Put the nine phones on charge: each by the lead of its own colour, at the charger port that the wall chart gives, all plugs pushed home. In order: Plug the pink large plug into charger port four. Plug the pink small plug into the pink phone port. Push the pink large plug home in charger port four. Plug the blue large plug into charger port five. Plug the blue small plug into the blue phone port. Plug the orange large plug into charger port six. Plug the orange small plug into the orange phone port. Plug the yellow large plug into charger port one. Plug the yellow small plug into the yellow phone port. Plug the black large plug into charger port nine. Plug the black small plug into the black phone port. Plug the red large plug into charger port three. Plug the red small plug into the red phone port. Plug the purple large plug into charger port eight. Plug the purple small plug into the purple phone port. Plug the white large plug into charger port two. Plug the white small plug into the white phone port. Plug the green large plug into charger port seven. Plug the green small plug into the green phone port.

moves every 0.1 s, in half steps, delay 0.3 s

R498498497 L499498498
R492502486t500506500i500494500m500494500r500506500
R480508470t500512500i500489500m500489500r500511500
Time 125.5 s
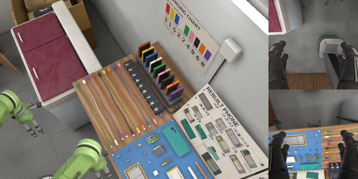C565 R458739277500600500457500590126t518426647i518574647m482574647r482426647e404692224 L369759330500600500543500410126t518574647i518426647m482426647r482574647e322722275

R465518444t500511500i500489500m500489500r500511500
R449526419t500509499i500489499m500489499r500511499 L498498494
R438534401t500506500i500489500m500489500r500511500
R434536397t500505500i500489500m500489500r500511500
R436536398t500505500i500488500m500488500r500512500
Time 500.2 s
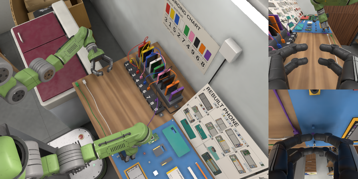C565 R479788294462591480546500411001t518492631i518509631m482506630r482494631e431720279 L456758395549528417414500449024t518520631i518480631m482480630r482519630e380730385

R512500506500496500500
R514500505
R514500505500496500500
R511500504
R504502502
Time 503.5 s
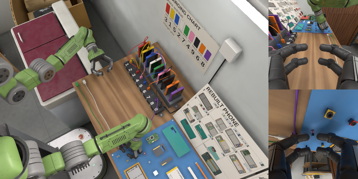C565 R486788295475590465582500442014t518485631i518515631m482514631r482486631e433724282 L456758395549528417414500449024t518520631i518480631m482480630r482519630e380730385

R499510498
R498510497500500500500
hold
hold
Rt500503500i500497500m500497499r500503499
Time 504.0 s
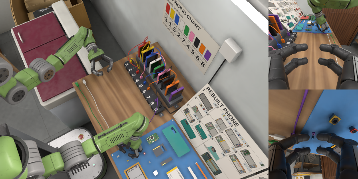C565 R486790295478590463586500449013t518485630i518515630m482514631r482486631e432726282 L456758395549528417414500449024t518520631i518480631m482480630r482519630e380730385

Rt500505500i500495500m500494499r500506499
Rr500505500
Rt500504500i500495500m500495500r500505500
R499500498t500503500i500495500m500495500r500505500
Rt500503500m500495500r500505500
Rt500499500i500499500m500499500r500501500
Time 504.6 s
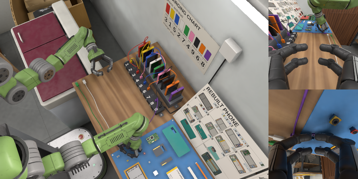C565 R486790295478590463586500449004t518490630i518510630m482509630r482491631e432726282 L456758395549528417414500449024t518520631i518480631m482480630r482519630e380730385

Rt500501498i500496497m500497497r500503497
hold
Rt500503499i500496498m500496498r500504498
Ri500497499m500497499r500503499
hold
Rt500502499
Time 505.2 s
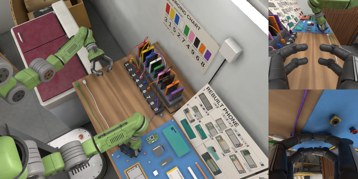C565 R486790295478590463586500449001t518490630i518508630m482506629r482494630e432726282 L456758395549528417414500449024t518520631i518480631m482480630r482519630e380730385

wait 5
Ri500496498
Rt501503499r500504498
Ri500495498m500496498
hold
hold
R499498498
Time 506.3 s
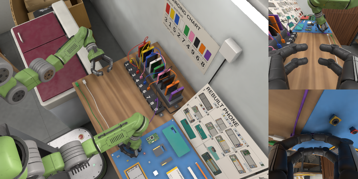C565 R486790295478590463586500449001t518491630i518508630m482506630r482494630e432726282 L456758395549528417414500449024t518520631i518480631m482480630r482519630e380730385

R499494498
R499490498i500496498m500497499r500503499
R499488498t499502499
R499488498
R499490498500504500500
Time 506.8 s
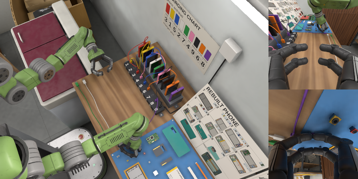C565 R486790295478590463586500449001t519491631i518508631m482506630r482494630e432725282 L456758395549528417414500449024t518520631i518480631m482480630r482519630e380730385

R496492498500516500500
R493496498500528500500
R492498496500534500500
R490500497500536500500
R492498496500536500500e509492496
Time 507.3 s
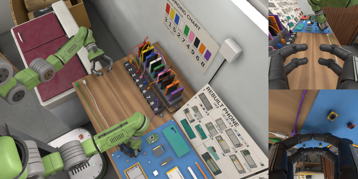C565 R486787295475590465582500443001t518491631i518508631m482506630r482494631e433722282 L456758395549528417414500449024t518520631i518480631m482480630r482519630e380730385

R490500497500536500500e508498494
R492500496500534500500e505498494
R492500496500530500500
R495502496500518500500
hold
